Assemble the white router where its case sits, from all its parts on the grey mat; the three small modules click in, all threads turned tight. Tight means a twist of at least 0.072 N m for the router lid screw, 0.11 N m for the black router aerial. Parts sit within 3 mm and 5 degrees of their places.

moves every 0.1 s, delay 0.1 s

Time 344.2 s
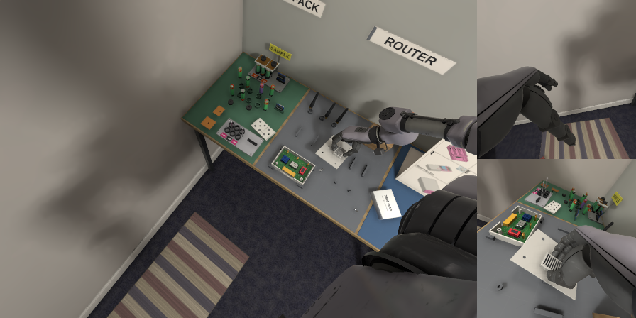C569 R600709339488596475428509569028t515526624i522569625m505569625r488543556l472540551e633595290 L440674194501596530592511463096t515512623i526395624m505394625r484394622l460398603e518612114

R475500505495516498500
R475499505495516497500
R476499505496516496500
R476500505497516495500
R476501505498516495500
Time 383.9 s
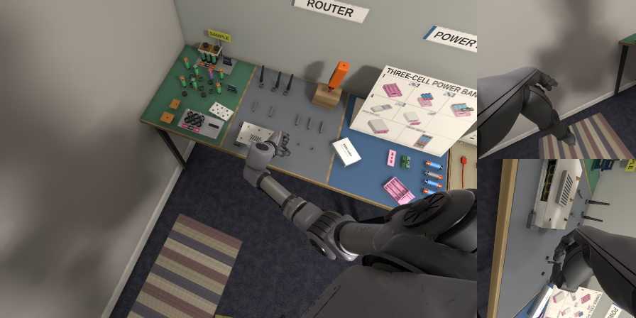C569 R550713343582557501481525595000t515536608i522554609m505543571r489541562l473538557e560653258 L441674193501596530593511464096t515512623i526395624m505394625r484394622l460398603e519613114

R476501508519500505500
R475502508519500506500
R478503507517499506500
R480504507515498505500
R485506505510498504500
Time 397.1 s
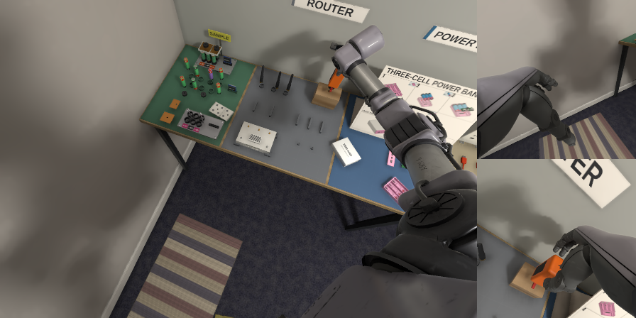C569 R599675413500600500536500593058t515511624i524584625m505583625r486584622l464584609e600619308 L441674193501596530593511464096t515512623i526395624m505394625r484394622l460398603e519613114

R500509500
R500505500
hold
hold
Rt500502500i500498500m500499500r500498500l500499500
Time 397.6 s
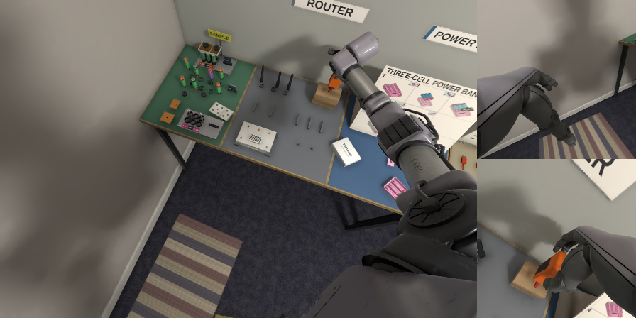C569 R599679413500600500536500593058t515511624i524584625m505583625r486584622l464584609e598621308 L441674193501596530593511464096t515512623i526395624m505394625r484394622l460398603e519613114

Rt500505500i499495500m500495500r500495500l501495500
Rt500509500i499491500m500492500r501492500l502492500
Rt500510500i499490500m500490500r501490500l502491500
Rt500511500i499489500m500489500r501489500l502491500
Rt500503500i500498500m500499500r500494500l501495500
Rt502520495i499492498m500498499r500497499
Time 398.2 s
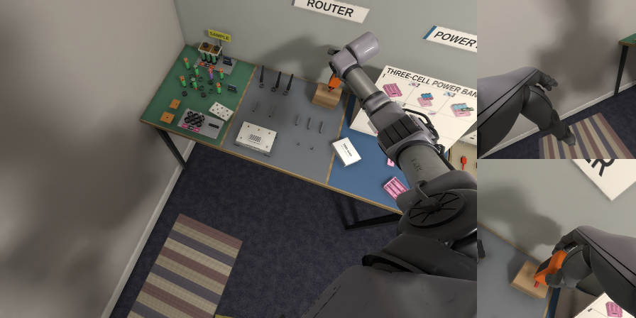C569 R599679413500600500536500593039t515519625i523573626m505573625r487573622l466573610e598621308 L441674193501596530593511464096t515512623i526395624m505394625r484394622l460398603e519613114

Rt504536487i499485495m500495497r500495499
Rt504541484i498480494m500490497r500494498
Ri498478494
Rt504540484i498475493m500486497l501497500
Rm500486496
hold
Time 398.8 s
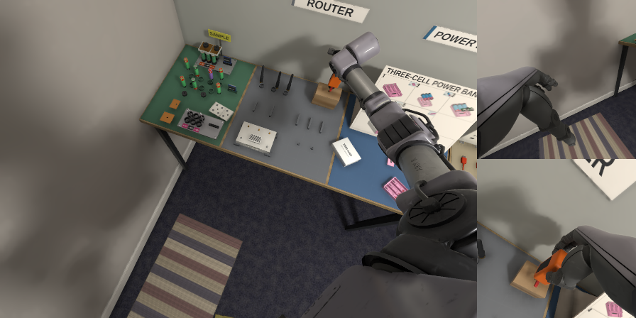C569 R599679413500600500536500593036t516523624i523574625m505574625r487573622l467570610e598621308 L441674193501596530593511464096t515512623i526395624m505394625r484394622l460398603e519613114

Rt503539484i498476493m500487496
Rt503538485i498477493m500488496
Rt503536486i498478494r500494499
R501499501
Rt503535487i498479494m500489497
hold
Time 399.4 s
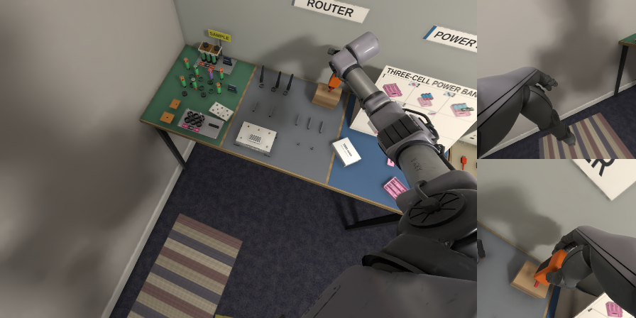C569 R599679413500600500536500593036t515522624i523573625m505573625r487573622l467568610e598621308 L441674193501596530593511464096t515512623i526395624m505394625r484394622l460398603e519613114

R500499500
hold
R500492500
R500480501
R501465501
R501451501t503534488
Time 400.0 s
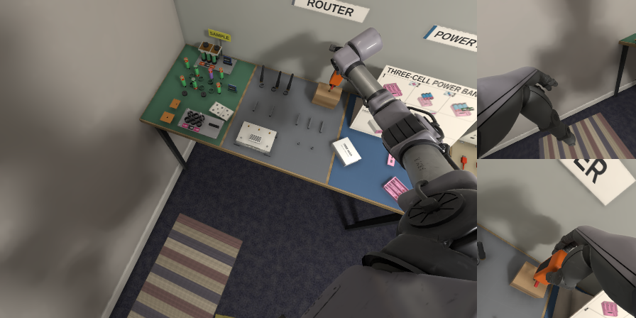C569 R599674413500600500536500593036t515522624i523573625m505573625r487573622l467568610e600620308 L441674193501596530593511464096t515512623i526395624m505394625r484394622l460398603e519613114

R491452496500498500500
R474465487500496500500
R458482477499494501500
R452495473499493501500
R449498472499492500500
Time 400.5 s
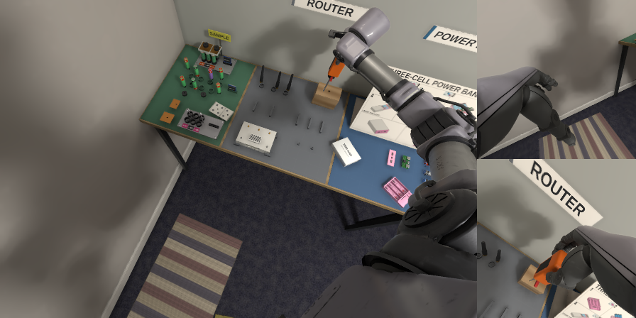C569 R588657407500600500530500595036t515522624i523573625m505573625r487573622l467568610e612611307 L441674193501596530593510464096t515512623i526395624m505394625r484394622l460398603e519613114

R448500472499492500500
R449500473500492500500
R449500473500492501500
R449500473499492501500
R448500472499492500500
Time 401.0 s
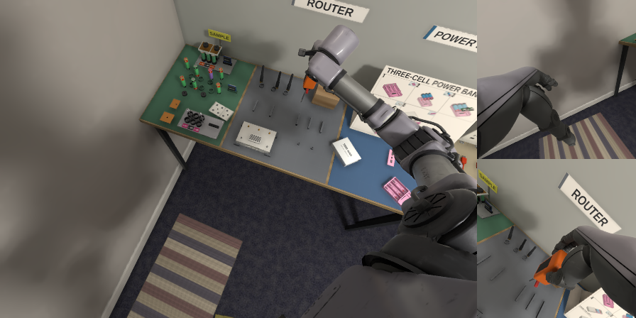C569 R562657392500600500517500599036t515522624i523573625m505573625r487573622l467568610e606622302 L441674193501596529593511464096t515512623i526395624m505394625r484394622l460398603e519613114

R448500472499492500500
R449500473499493500500
R449500473499493500500
R448500473500492500500
R449500473500492500500
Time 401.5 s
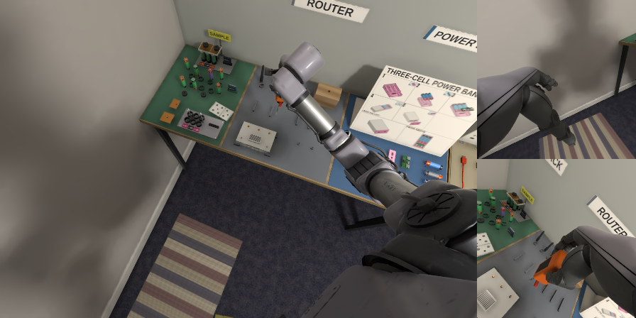C569 R536658378500600499504501600036t515522624i523573625m505573625r487573622l467568610e583639294 L441674193501596529593511464096t515512623i526395624m505394625r484394622l460398603e520613114

R449500472499492500500
R449501472499492500500
R449503473500492500500
R454510475500493500500
R464519481499494500500
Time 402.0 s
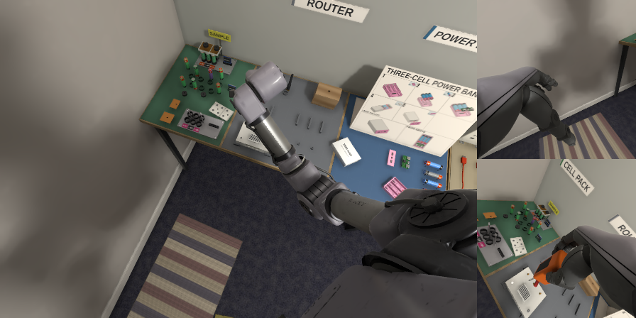C569 R510659364500600499490501599036t515522624i523573625m505573625r487573622l467568610e554648281 L441674193501596529593511464096t515512623i526395624m505394625r484394622l460398603e520613114

R477523487499495500500
R489521494500497500500
R498514499
hold
hold
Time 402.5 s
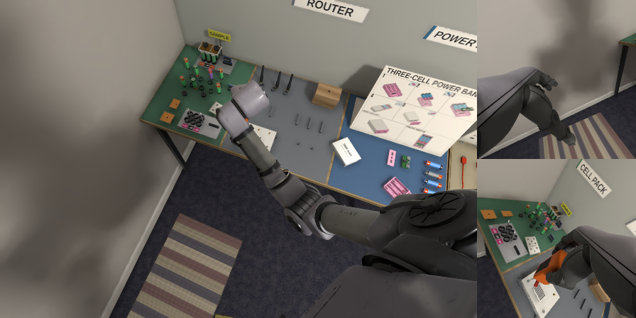C569 R501669359501600499484501599036t515522624i523573625m505573625r487573622l467568610e545649271 L441674193501596530593510464096t515512623i526395624m505394625r484394622l460398603e519613114

hold
hold
R500501499501500500500
R499504497502499499500
R499505497
R500503499
